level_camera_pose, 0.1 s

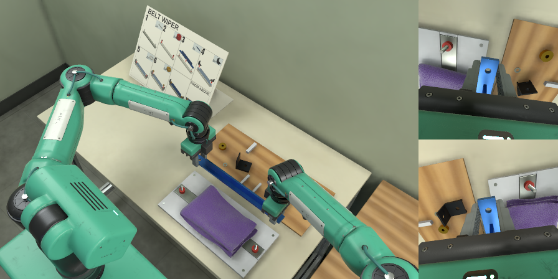R 184 1039 534, 1 100 0, -67 1 -74, 28. L -45 1041 739, 0 100 1, 66 0 75, 28. Base. Camera 1131, -1 79 62, 100 1 0
R546760384501600500433501426028 L489760435500600501566500575028 B500500500

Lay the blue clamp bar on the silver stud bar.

R539761377500600500434500425000 L483761428500600500567500575018
